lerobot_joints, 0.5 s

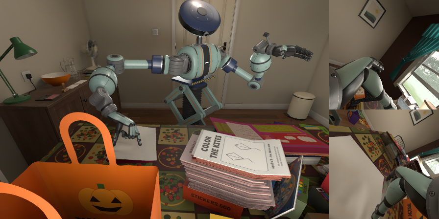R joints 79 124 -94 91 140 -54 -110, 251 -696 60, 33 -27 -90, 67 74 2, 66, tips 16 -9 124, 15 102 125, 6 44 74, -10 40 66. L joints 51 26 -21 135 18 -92 107, 558 131 342, 66 -70 -28, -74 -66 -10, 96, tips 15 12 123, 21 -106 124, 4 -106 125, -13 -107 122. Torso joints 278. Camera 764 -913 476, -69 57 -45, 65 76 -3
{"right_j1.pos": 79.2, "right_j2.pos": 124.0, "right_j3.pos": -94.5, "right_j4.pos": 90.8, "right_j5.pos": 140.5, "right_j6.pos": -54.3, "right_j7.pos": -110.1, "right_grip.pos": 69, "right_thumb_x.pos": 15.9, "right_thumb_y.pos": -8.6, "right_thumb_z.pos": 124.1, "right_index_x.pos": 15.0, "right_index_y.pos": 102.0, "right_index_z.pos": 124.6, "right_middle_x.pos": 6.4, "right_middle_y.pos": 43.5, "right_middle_z.pos": 74.4, "right_ring_x.pos": -9.8, "right_ring_y.pos": 40.2, "right_ring_z.pos": 66.1, "left_j1.pos": 51.1, "left_j2.pos": 25.5, "left_j3.pos": -20.8, "left_j4.pos": 135.0, "left_j5.pos": 17.7, "left_j6.pos": -92.1, "left_j7.pos": 107.2, "left_grip.pos": 100, "left_thumb_x.pos": 15.0, "left_thumb_y.pos": 12.0, "left_thumb_z.pos": 123.1, "left_index_x.pos": 21.1, "left_index_y.pos": -105.6, "left_index_z.pos": 124.2, "left_middle_x.pos": 4.0, "left_middle_y.pos": -106.2, "left_middle_z.pos": 125.3, "left_ring_x.pos": -12.6, "left_ring_y.pos": -106.9, "left_ring_z.pos": 121.5, "t1.pos": 278.3}

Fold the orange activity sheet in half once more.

{"right_j1.pos": 74.6, "right_j2.pos": 131.5, "right_j3.pos": -81.5, "right_j4.pos": 100.0, "right_j5.pos": 139.2, "right_j6.pos": -58.7, "right_j7.pos": -100.4, "right_grip.pos": 73, "right_thumb_x.pos": 15.0, "right_thumb_y.pos": -11.4, "right_thumb_z.pos": 123.4, "right_index_x.pos": 15.0, "right_index_y.pos": 104.9, "right_index_z.pos": 124.2, "right_middle_x.pos": 6.4, "right_middle_y.pos": 43.5, "right_middle_z.pos": 74.5, "right_ring_x.pos": -9.8, "right_ring_y.pos": 40.1, "right_ring_z.pos": 66.5, "left_j1.pos": 51.2, "left_j2.pos": 25.5, "left_j3.pos": -20.8, "left_j4.pos": 134.9, "left_j5.pos": 17.7, "left_j6.pos": -92.2, "left_j7.pos": 107.2, "left_grip.pos": 100, "left_thumb_x.pos": 15.0, "left_thumb_y.pos": 11.9, "left_thumb_z.pos": 123.1, "left_index_x.pos": 21.1, "left_index_y.pos": -105.6, "left_index_z.pos": 124.2, "left_middle_x.pos": 4.0, "left_middle_y.pos": -106.2, "left_middle_z.pos": 125.3, "left_ring_x.pos": -12.6, "left_ring_y.pos": -106.9, "left_ring_z.pos": 121.5, "t1.pos": 277.8}
